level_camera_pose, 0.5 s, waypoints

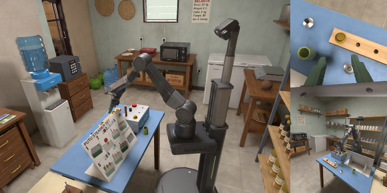R -331 827 1329, -46 89 -4, -9 0 100, 46. Base. Camera 998, -2 47 88, 100 4 0
R417707582454589496491500600046 B500500500

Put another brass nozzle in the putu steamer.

R397736582454588495489500599047
